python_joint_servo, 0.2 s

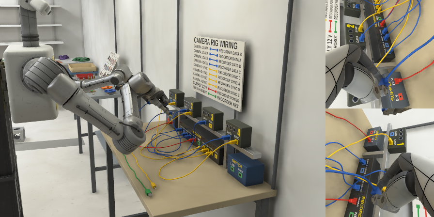R joints 46 12 -50 106 7 -83 -6, 660 51 193, 57 -30 -76, 46 89 -1, 3, tips 16 37 134, 17 64 135, 7 48 68, -11 47 60. L joints 22 54 -22 119 43 -62 -33, 662 344 177, 55 33 -76, -43 90 8, 3, tips 16 -38 134, 17 -65 136, 7 -49 68, -11 -47 60. Torso joints 821. Base. Camera 57 -1441 652, 35 90 -27, 93 -36 0
right.servo_j([0.797, 0.213, -0.879, 1.854, 0.126, -1.446, -0.103])
right.gripper.move(0.003)
right.move_thumb(0.016, 0.037, 0.134)
right.move_index(0.017, 0.064, 0.135)
right.move_middle(0.007, 0.048, 0.068)
right.move_ring(-0.011, 0.047, 0.060)
left.servo_j([0.387, 0.948, -0.386, 2.074, 0.747, -1.078, -0.574])
left.gripper.move(0.003)
left.move_thumb(0.016, -0.038, 0.134)
left.move_index(0.017, -0.065, 0.136)
left.move_middle(0.007, -0.049, 0.068)
left.move_ring(-0.011, -0.047, 0.060)
torso.move(0.821)
base.move(0.000, 0.000, 0.000)

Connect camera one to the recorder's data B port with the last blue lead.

right.servo_j([0.887, 0.214, -0.968, 1.748, 0.219, -1.291, -0.076])
right.gripper.move(0.000)
right.move_thumb(0.021, 0.073, 0.117)
right.move_index(0.024, 0.029, 0.117)
left.servo_j([0.411, 0.996, -0.389, 2.016, 0.926, -0.992, -0.743])
left.gripper.move(0.000)
left.move_thumb(0.021, -0.075, 0.116)
left.move_index(0.025, -0.029, 0.117)
torso.move(0.822)
